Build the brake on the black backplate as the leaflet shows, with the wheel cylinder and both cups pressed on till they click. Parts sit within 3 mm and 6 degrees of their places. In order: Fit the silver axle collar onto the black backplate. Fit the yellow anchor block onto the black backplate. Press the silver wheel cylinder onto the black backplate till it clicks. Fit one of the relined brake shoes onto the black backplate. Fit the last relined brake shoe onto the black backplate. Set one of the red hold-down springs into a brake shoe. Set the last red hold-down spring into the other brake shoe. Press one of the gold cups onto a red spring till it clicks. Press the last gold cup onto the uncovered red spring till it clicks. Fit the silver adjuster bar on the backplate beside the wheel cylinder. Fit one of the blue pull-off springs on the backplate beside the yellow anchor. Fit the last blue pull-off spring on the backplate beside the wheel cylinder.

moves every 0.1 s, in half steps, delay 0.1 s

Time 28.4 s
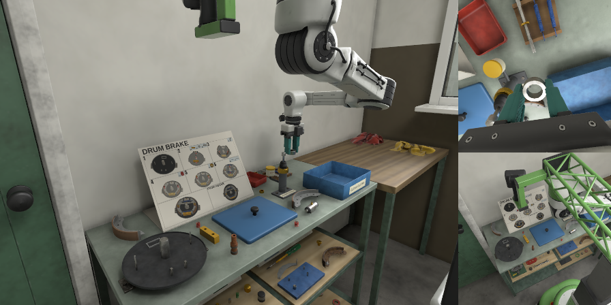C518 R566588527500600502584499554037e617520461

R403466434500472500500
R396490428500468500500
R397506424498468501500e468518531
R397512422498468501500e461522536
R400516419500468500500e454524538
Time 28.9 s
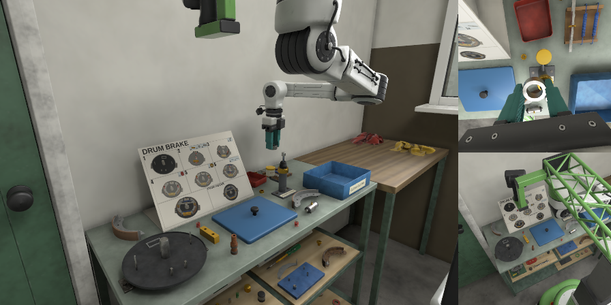C518 R543579512499600502570499571037e613519468

R402516417500468500500e447524543
R405516416500468500500e440526543
R408516412500468500500e430528545
R408516410500468500500e421530545
R411518409498468501500e412532543
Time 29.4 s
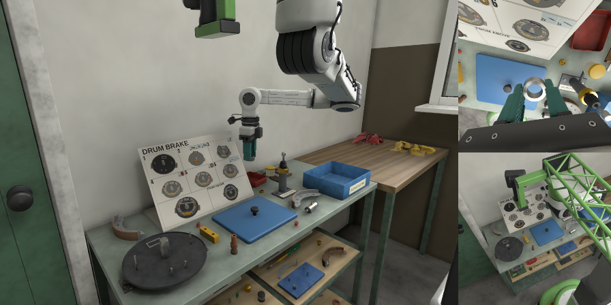C518 R515584488499600501544499590037e598526479

R413518405498468501500e404532539
R416516404500468500500e395534535
R418516402500468500500e387534527
R421516401500468500500e380536519
R423516400500468502500e376534510
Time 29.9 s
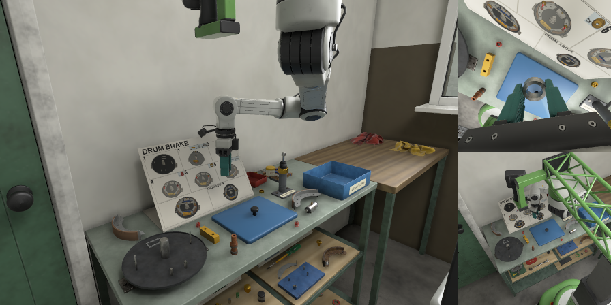C518 R492589463499600500516500599037e571535489

R426516398500468502500e373534499
R428516397500468500500e371532488
R429516393500468500500e370530477
R431518391500468500500e371528465
R435516392500468502500
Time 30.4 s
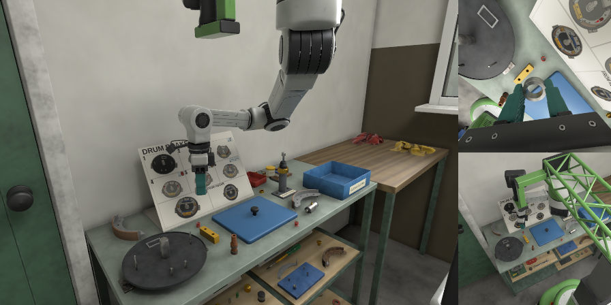C518 R473594436499600500486500599037e537543488

R438516391500468502500
R440516389500470502500
R446520397498480501500
R455524411498490501500e431520436
R471534442500496502500e462522452
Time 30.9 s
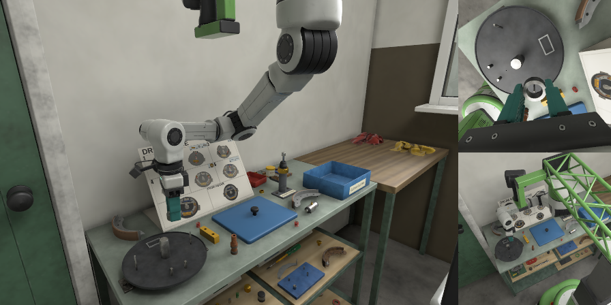C518 R457599407499600500461500592037e506548474

R485540468
R494528490
R498510500500500500500
hold
hold
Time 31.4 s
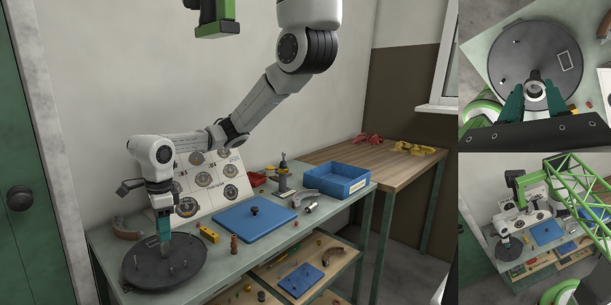C518 R452606398498600499459500591037e501551467

hold
R500498500
hold
R500502500
R502508500
R502512500
R500510502
R500510502
